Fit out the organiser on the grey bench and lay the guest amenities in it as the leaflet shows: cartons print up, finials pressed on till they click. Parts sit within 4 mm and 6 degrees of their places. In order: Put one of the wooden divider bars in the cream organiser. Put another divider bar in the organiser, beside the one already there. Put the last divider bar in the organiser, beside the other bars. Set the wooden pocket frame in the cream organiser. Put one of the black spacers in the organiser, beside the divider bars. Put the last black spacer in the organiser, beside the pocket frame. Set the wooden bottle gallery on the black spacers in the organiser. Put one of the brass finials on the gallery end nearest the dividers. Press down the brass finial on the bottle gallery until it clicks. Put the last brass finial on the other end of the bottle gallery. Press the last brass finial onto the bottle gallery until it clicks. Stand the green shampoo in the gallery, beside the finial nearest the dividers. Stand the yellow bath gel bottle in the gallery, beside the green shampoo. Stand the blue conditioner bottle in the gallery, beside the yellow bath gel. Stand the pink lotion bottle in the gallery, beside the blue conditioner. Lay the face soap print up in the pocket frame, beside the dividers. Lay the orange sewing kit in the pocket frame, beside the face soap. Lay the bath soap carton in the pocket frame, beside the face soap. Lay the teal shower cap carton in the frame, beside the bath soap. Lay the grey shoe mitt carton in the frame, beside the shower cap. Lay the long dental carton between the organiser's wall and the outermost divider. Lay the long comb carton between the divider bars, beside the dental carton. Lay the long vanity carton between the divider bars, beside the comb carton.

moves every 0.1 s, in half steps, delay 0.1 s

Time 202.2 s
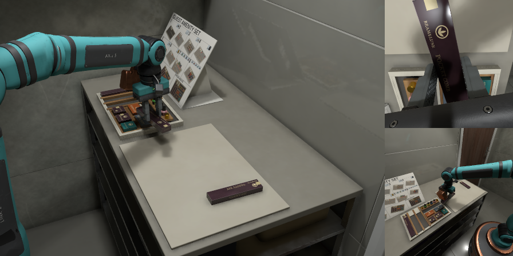C532 R466660522501600499419500441034

R432498633503428501500
R432498633501428502500
R432500633501428502500
R432500633501428502500
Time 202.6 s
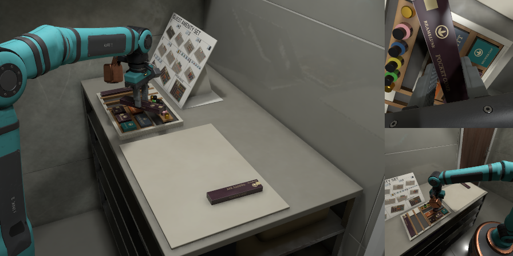C532 R452660549501600500458500409034

R431502631501428502500
R431506631503428501500
R432516628502428499500
R437530620502434499500
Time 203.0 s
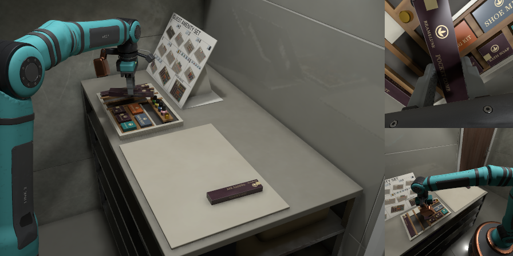C532 R440661574500600500503500400034

R446546605500444500500
R463550571501462502500
R479544536501478502500
R491524510
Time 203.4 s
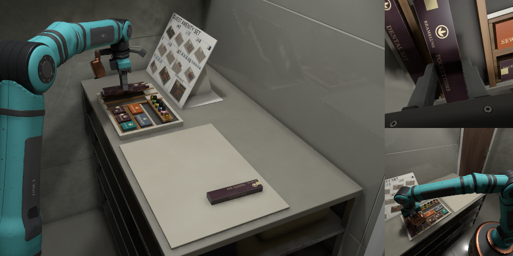C532 R430669594500600499538499408034

R496510502502498499500
hold
hold
hold
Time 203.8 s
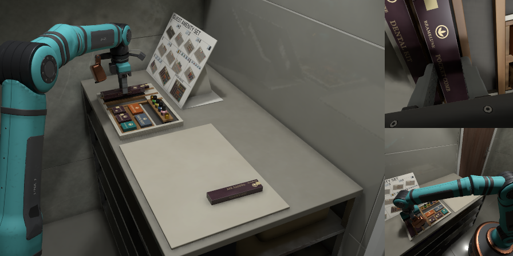C532 R429672595500600500542500409034

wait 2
R500496496
hold
R500494496
hold
R498496496
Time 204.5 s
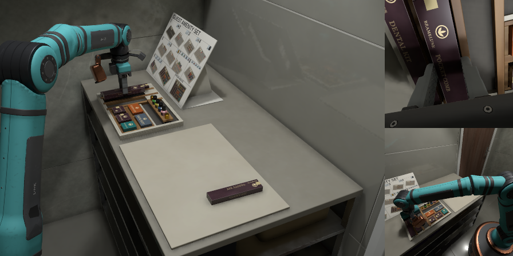C532 R429672595500600500542500409034

hold
hold
R499502498
R497506499
R497510499
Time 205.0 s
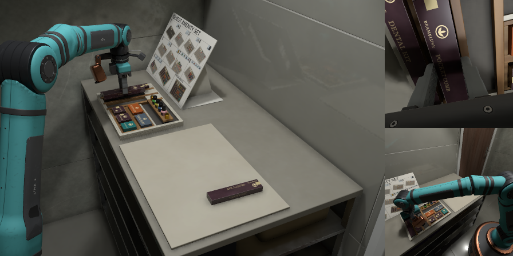C532 R429672595500600500542500409034

R499508498
R499508498
R499508498
R499512498
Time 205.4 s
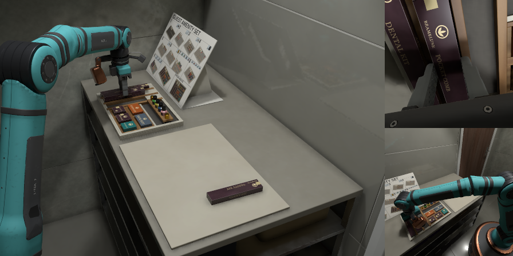C532 R429675595500600500542500409034

R498514496
R498512496
hold
hold
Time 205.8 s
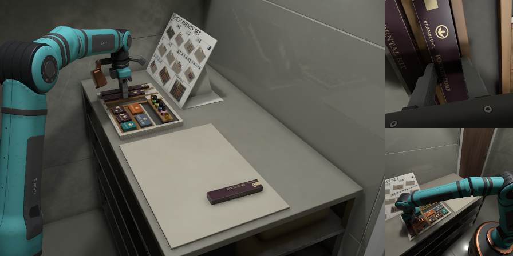C532 R429677595500600500542500409034

R499496498500500500510
R499496498500500500506
hold
hold
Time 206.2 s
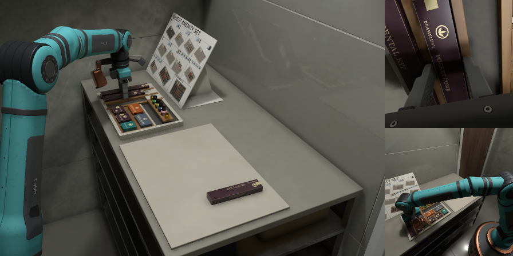C532 R429677595500600500542500409040

R499494498
R501480497
R503462492500504500500
R516446471500516500500
R532440449500530500500
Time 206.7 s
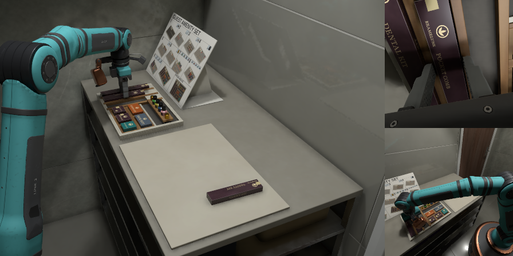C532 R430675595500600500541500409040

R551448423502548499500
R564460406502560499504
R573476393500568500500
R580484384500572500500
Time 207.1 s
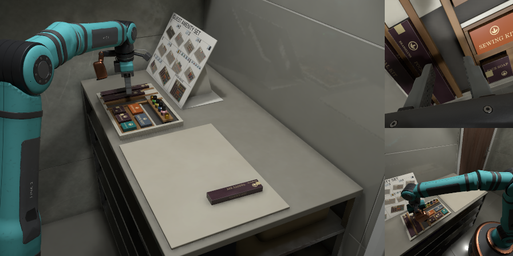C532 R438666583500600501516501401044

R583492376500578500500
R586494372500580500500
R586496372500582500500
R588498372499580498500
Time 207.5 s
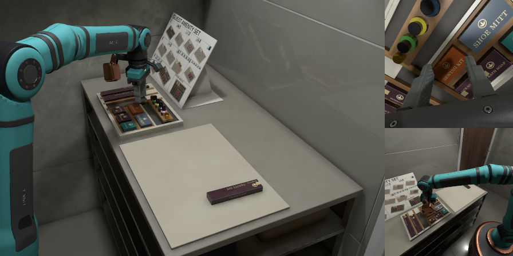C532 R453664561500600501468501405044

R587498370497580499500
R587496370497580499500
R588496372500582500500
R588496372500582500500
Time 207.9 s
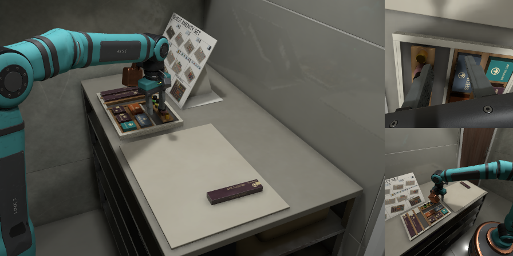C532 R469664538500600500426500433044

R588496372499582498500
R588498372499580498500
R588498372499580498500
R588498372499580498500
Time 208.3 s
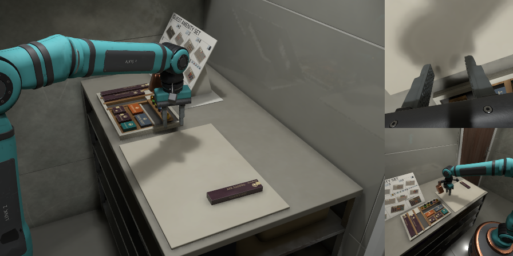C532 R483664518499600501404500473044

R588496372497582499500
R589496371497582499500
R589498371499580498500
R589498371499580498500
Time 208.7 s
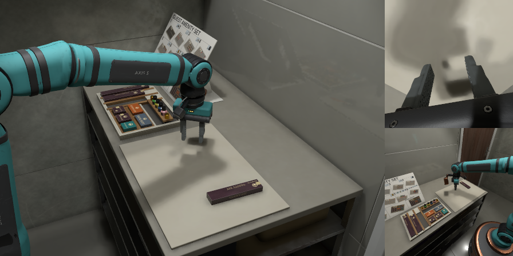C532 R501664492499600501405499531044

R588500372499580498500
R588504373497580499500
R586516379497578499500
R580524388497570499500
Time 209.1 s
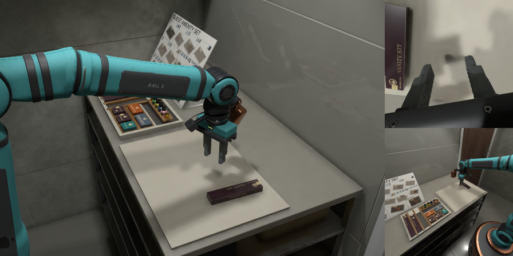C532 R517665469499600501432499574044

R558532418497550499500
R533532451497530499500
R514524478
R506510493499504498500
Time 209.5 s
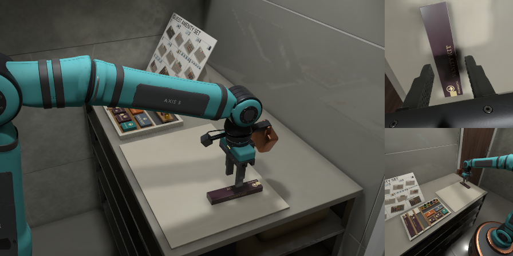C532 R527669453499600501461499592044

hold
hold
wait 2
R498498501
R496498502
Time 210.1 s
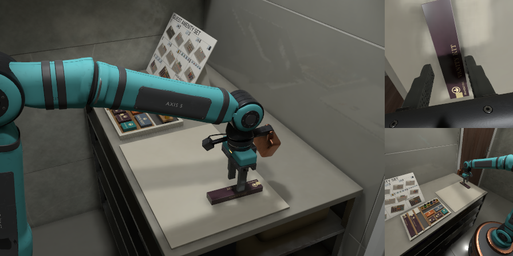C532 R529672452500600500464500593044

hold
hold
hold
R500510500
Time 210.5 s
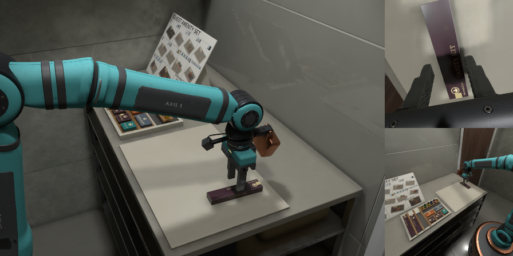C532 R529672452500600500464500593044

R498522501
R498532501
R498530501
R500520500
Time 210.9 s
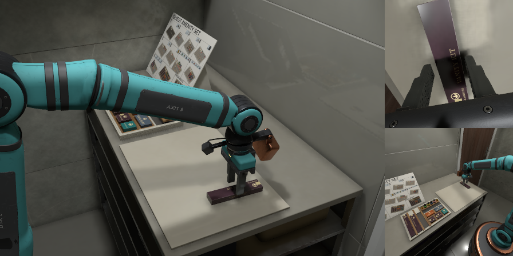C532 R529676452500600500464500593044

R500512500500500500496
hold
R497500499499500498496
hold
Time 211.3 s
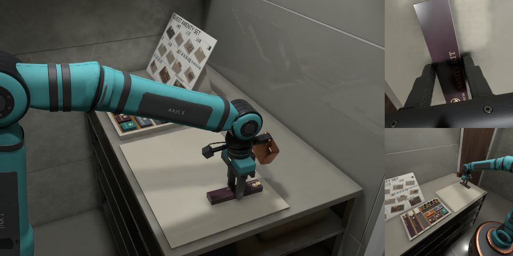C532 R529679452500600500464500593036

R497498499500500500496
hold
R500496500500500500496
R500480500
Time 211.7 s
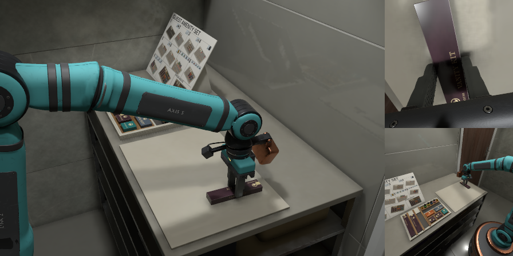C532 R529679452500600500464500593035

R498460501
R495436502
R489422509
R472422536
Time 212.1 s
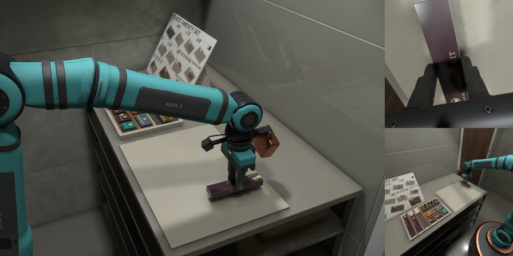C532 R529673452500600500464500593035

R450432566
R428458595500498500500
R416480612
R409494621
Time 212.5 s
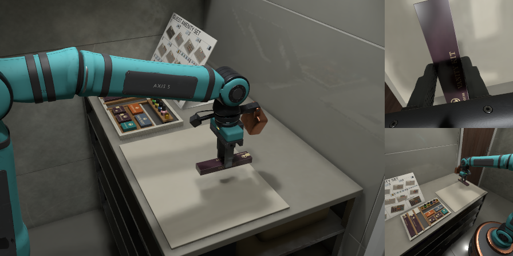C532 R521661463501600499463501593035

R406498624503498501500
R406500624
R406498624
R406498624501498502500
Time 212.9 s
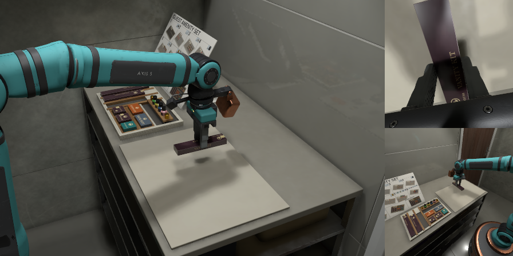C532 R503660488501600500462501593035

R406498624
R406500624
R406500624503498501500
R406500624
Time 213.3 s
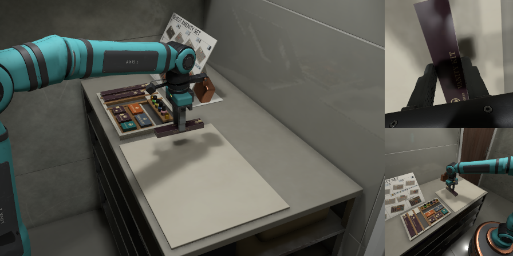C532 R486660511501600499461501592035

R406498624
R408498624
R409498625501498502500
R408498624
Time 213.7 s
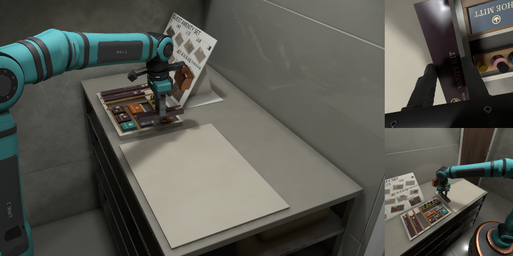C532 R471660531501600499461501592035

R406500624
R406498624503498501500
R406498624
R406498624
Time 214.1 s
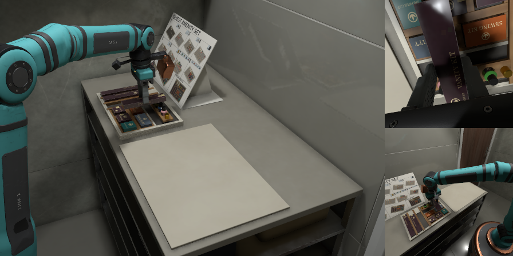C532 R453660557501600499459501591035

R409504621
R420526610501498502500
R435550590
R459560555
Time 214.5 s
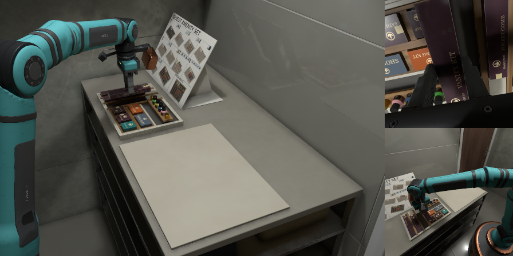C532 R437663578500600499458501591035

R480554524
R495532504
hold
hold
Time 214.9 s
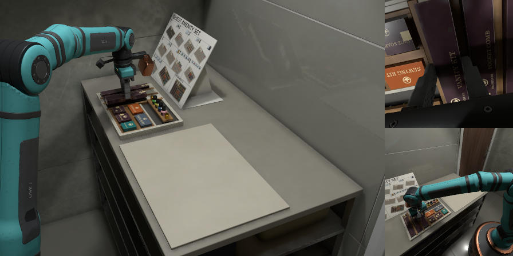C532 R434672583500600500458500591035

hold
hold
hold
R498496496
R500496496
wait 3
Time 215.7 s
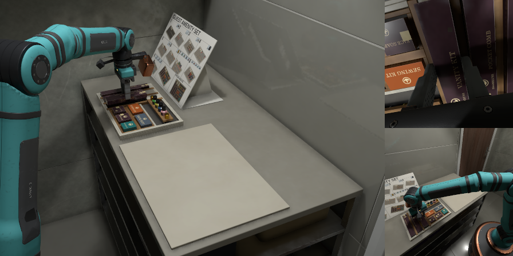C532 R434672583500600500458500591035

R499502498
R499506498
R499508498
R498506496
R498506496
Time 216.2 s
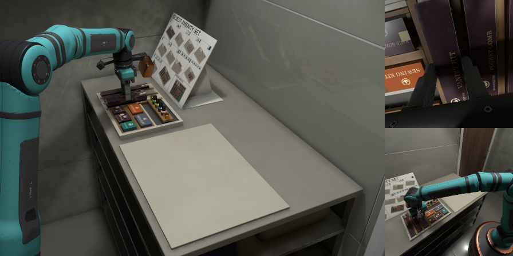C532 R434673583500600500458500591035

R498508496
R499512498
R499514498
R499512498
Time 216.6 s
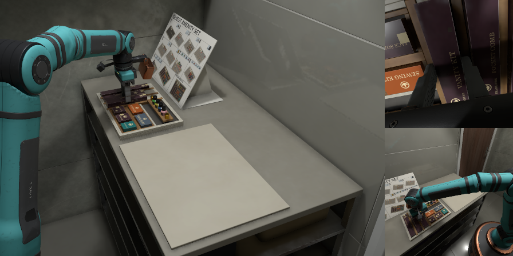C532 R434675583500600500458500591035

hold
hold
R499496498502500499510
R499496498502500499506
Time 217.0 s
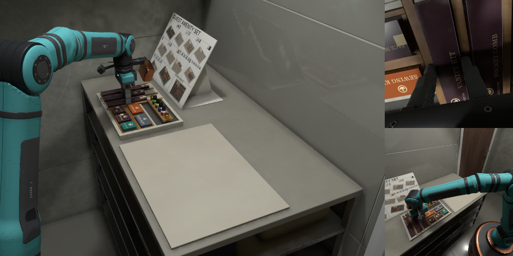C532 R434677583500600500458500591035

hold
hold
R499496498
R499484498
R499468498
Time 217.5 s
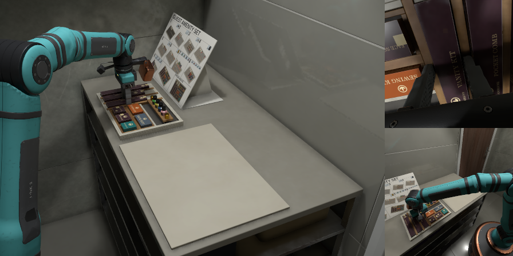C532 R434677583500600500458500591041

R498446496
R498432496
R498420495
R497414493500500500529
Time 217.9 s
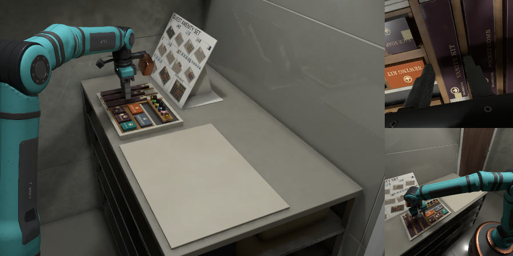C532 R434670583500600501458500591041

R494410487
R493408479
R489410459
R482418440
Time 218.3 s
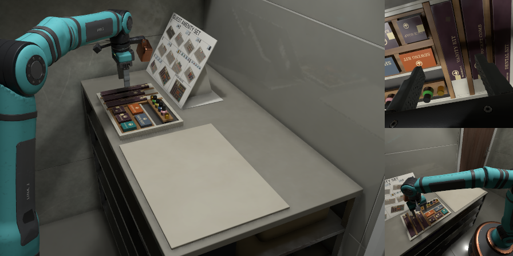C532 R433654581500600501458499591070

R476444416
R475474408
R478498420
R485508446
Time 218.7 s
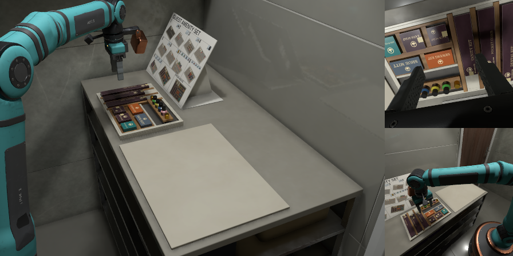C532 R430643568500600501458499591070

R492508473
R497504488
hold
hold
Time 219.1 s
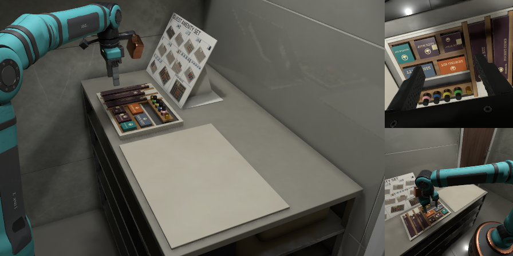C532 R428645561500600501458500591070

hold
hold
hold
hold
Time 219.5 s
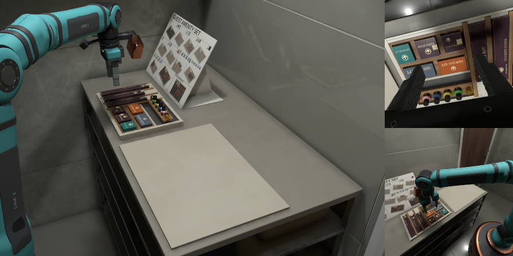C532 R428645561500600500458500591070

hold
hold
hold
hold
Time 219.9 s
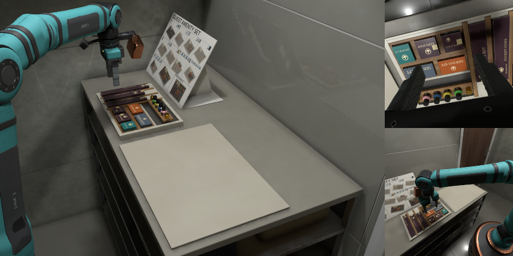C532 R428645561500600500458500591070

done
